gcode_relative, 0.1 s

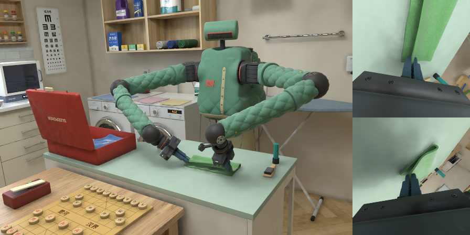R 747 150 832, -36 71 -61, -87 0 50, 3. L 745 365 835, -50 0 -87, -87 0 50, 3. Base. Camera 1869 917 1375, -79 -57 -24, -58 82 -5

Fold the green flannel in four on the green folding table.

T1 G91 G1 X0.0 Y0.0 Z0.0 A0.0 B0.0 C0.0 S18.9
T2 G91 G1 X0.0 Y0.0 Z0.0 A0.0 B0.0 C0.0 S19.0
